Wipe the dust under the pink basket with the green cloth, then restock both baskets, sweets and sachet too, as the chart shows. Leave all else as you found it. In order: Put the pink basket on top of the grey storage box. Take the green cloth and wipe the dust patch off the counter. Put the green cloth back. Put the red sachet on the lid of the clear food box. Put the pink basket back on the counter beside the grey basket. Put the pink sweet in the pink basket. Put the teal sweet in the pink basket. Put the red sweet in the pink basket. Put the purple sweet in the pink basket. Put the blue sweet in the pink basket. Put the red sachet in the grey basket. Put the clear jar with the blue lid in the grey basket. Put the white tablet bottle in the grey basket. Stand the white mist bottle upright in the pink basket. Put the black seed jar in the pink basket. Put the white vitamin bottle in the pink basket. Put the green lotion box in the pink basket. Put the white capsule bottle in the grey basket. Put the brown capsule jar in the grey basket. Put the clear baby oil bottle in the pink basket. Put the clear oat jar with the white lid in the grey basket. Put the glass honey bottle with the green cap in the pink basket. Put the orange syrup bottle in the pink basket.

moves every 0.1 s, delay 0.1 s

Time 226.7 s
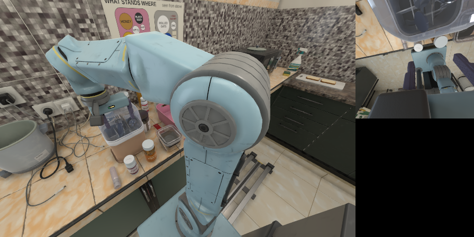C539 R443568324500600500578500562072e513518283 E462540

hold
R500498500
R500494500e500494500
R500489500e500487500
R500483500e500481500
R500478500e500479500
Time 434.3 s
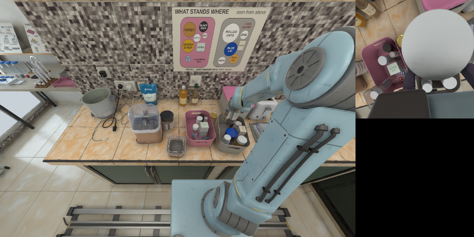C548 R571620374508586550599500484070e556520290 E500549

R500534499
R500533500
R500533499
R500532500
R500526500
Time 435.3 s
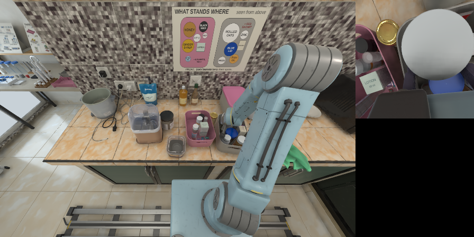C548 R572648374508586551599500484070e563530313 E500549

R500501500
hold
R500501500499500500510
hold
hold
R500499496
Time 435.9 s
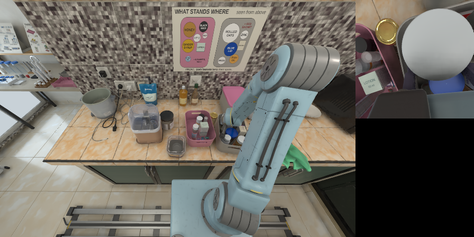C548 R572648374509586550599500484072e562531314 E500549

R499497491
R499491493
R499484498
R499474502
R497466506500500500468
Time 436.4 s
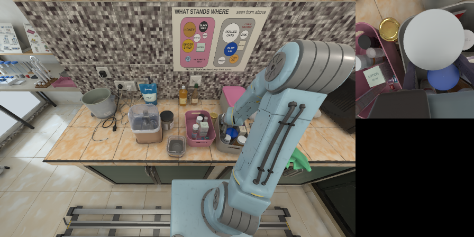C548 R571643371508586550599500484072e561528309 E500549

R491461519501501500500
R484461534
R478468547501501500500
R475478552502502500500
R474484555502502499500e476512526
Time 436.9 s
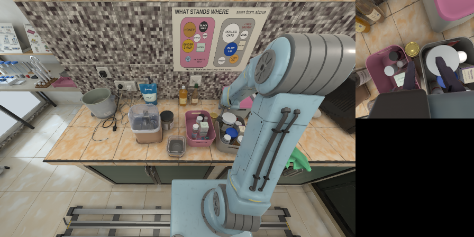C548 R563624387509585552598500482040e551524302 E500549

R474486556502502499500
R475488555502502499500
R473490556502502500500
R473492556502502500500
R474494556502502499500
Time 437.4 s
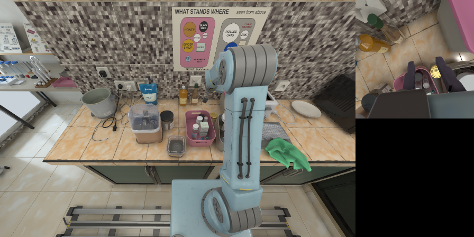C548 R549617418512584554598500478040e539532318 E500549

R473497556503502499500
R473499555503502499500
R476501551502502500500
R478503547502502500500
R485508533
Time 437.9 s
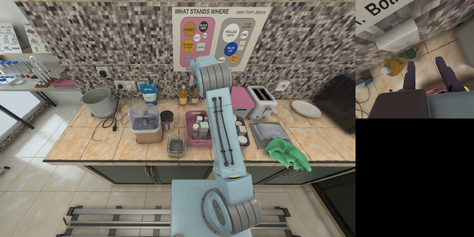C548 R535616447515582556597500474040e529551338 E500549

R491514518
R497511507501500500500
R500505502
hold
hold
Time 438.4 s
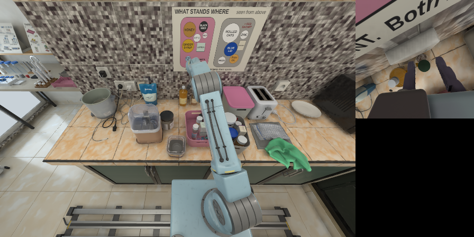C548 R531621454515581557596500474040e526562346 E500549

R500509500
R501519499
R500521499
R500515500
R502511499
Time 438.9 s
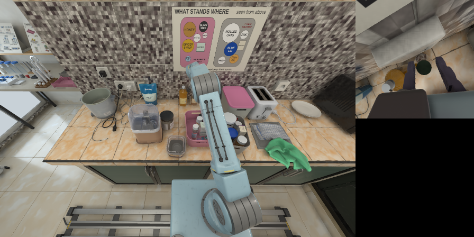C548 R531627454515581557597500474040e526564347 E500549

R504508499
R504503499
hold
hold
hold
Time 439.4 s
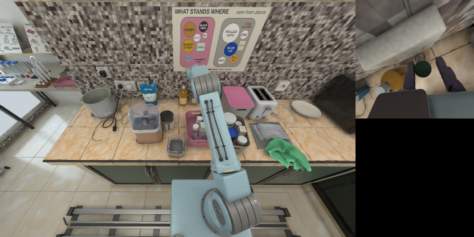C548 R533630454515581557596500474040e526564347 E500549

R500500500500500500460
hold
hold
hold
hold
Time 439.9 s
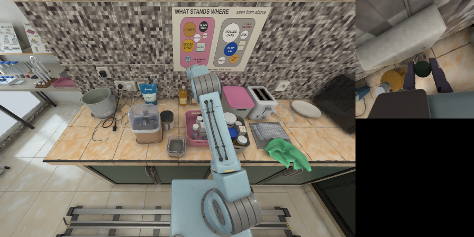C548 R533630454515581557597500474028e526564347 E500549

hold
R500496499
R500489498
R499480492
R497472483
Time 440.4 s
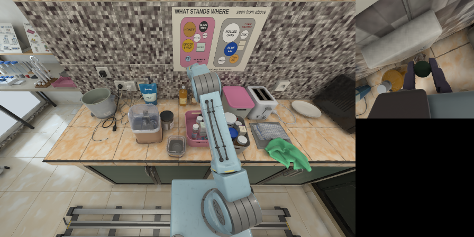C548 R533627453515581557596500474027e526563346 E500549

R494468472
R492468464
R493470460500499500500
R493471459
R493472459
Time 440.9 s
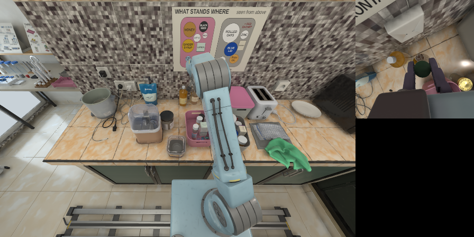C548 R529612435514581557597501475027e524546332 E500549

R492472459
R492474457499499499500
R492479455
R491484454500499500500
R491488453500499500500
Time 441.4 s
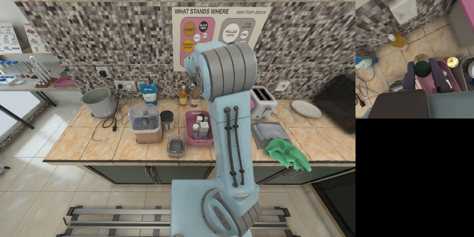C548 R525599412514581557597500476027e523530309 E500549

R492493458
R494496468
R496498480
hold
R500499499
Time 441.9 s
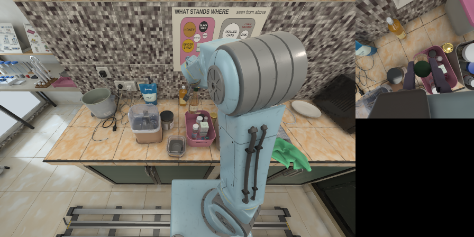C548 R522596395514581557597500477027e526522293 E500549

R500499500500499500500
hold
hold
R499510500
R499520500
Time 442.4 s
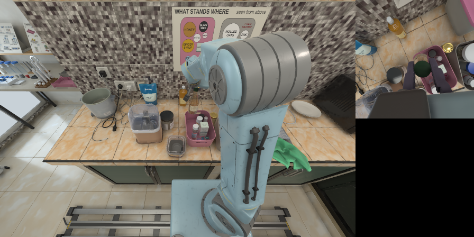C548 R522596395513581557597500477027e526522292 E500549

R500528500
R501531500
R501532499
R500533499
R500532499
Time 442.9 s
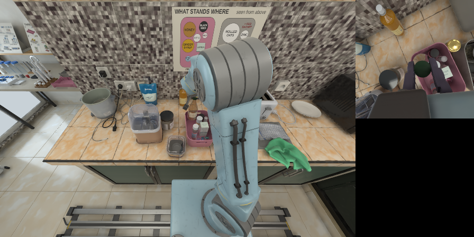C548 R522613395513581557597500477027e521525298 E500549

R500531499
R500526499
R500519500
R500514499
R500510499
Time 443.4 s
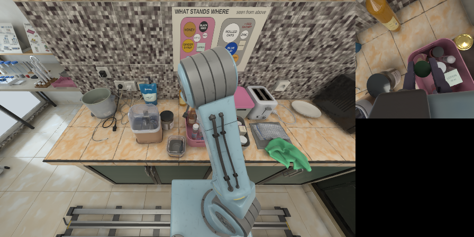C548 R522628395513581557597500477027e514531306 E500549

hold
R500501500
hold
hold
R500500500500500500510
R500500500500500500507
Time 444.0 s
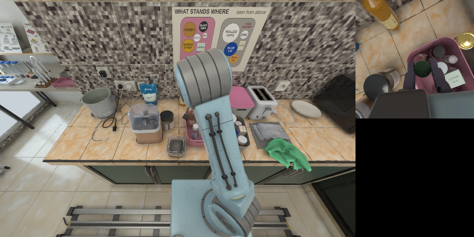C548 R522630395513581557597500477027e512532307 E500549

hold
hold
R500499500
R499491501
R498482502
R497472507
